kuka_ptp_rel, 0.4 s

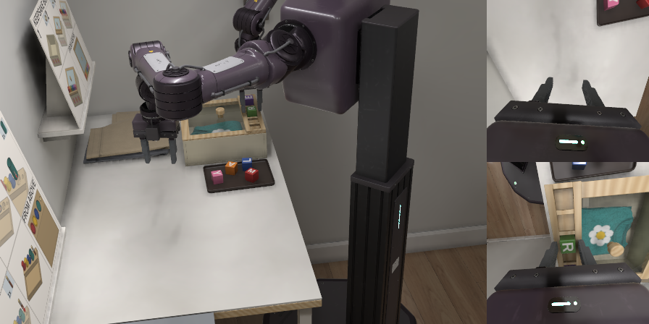R joints 111 25 -130 118 -55 4 -135, 387 -106 129, 0 0 -100, 75 67 0, 40. L joints 133 84 -136 125 -85 2 67, 352 360 197, 0 0 -100, -88 -47 0, 58. Torso joints 786. Base. Camera -719 1446 1096, 51 -69 -52, -82 -57 -5

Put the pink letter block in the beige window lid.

R: PTP_REL {A1 2.26, A2 -0.67, A3 2.54, A4 1.14, A5 -1.97, A6 2.67, A7 1.76}
L: PTP_REL {A1 -0.03, A2 -0.02, A3 -0.01, A4 -0.09, A5 0.04, A6 0.01, A7 -0.07}
